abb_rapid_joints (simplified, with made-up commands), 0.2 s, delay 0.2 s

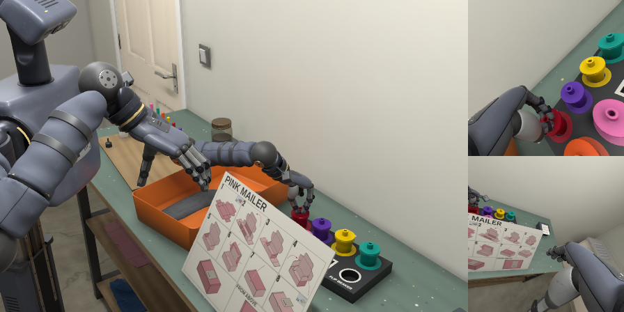R joints 89 54 -50 122 -99 100 -132, 454 -202 1322, 1 0 -100, 97 26 1, 96, tips 15 -12 123, 21 106 124, 4 106 125, -13 107 122, -28 104 102. L joints 35 26 -28 87 5 -86 58, 628 299 978, 3 0 -100, -80 -60 -2, 3, tips 15 -39 124, 23 -53 124, 6 -61 125, -11 -43 56, -22 -42 51. Torso joints 832. Base. Camera 791 -974 1783, -24 86 -44, 96 26 -2
T_ROB_R: MoveAbsJ [89.2,54.3,-50.1,122.2,-98.8,99.9,-132.4], v10, fine, tool0;
T_ROB_R: g_MoveTo 96.0;
T_ROB_R: Set_thumb [14.9,-12.0,123.1];
T_ROB_R: Set_index [21.1,105.6,124.2];
T_ROB_R: Set_middle [3.9,106.3,125.3];
T_ROB_R: Set_ring [-12.5,106.7,121.6];
T_ROB_R: Set_little [-28.1,104.4,102.2];
T_ROB_L: MoveAbsJ [34.6,26.3,-28.3,86.6,5.3,-86.1,58.0], v10, fine, tool0;
T_ROB_L: g_MoveTo 3.0;
T_ROB_L: Set_thumb [14.7,-38.9,123.9];
T_ROB_L: Set_index [23.5,-52.6,124.5];
T_ROB_L: Set_middle [6.2,-61.1,125.4];
T_ROB_L: Set_ring [-10.6,-43.4,55.6];
T_ROB_L: Set_little [-22.2,-42.0,50.7];
Set_torso [831.6];
Set_base [0.0,0.0,0.0];

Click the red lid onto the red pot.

T_ROB_R: MoveAbsJ [89.4,54.5,-49.9,122.3,-98.6,100.1,-132.3], v40, fine, tool0;
T_ROB_L: MoveAbsJ [35.1,27.2,-29.2,87.9,6.4,-87.9,58.4], v30, fine, tool0;
T_ROB_L: g_MoveTo 6.6;
T_ROB_L: Set_thumb [15.0,-36.0,123.8];
T_ROB_L: Set_index [23.9,-55.2,124.2];
T_ROB_L: Set_middle [6.4,-63.6,125.3];
T_ROB_L: Set_ring [-10.8,-43.7,55.4];
T_ROB_L: Set_little [-21.7,-41.9,50.7];
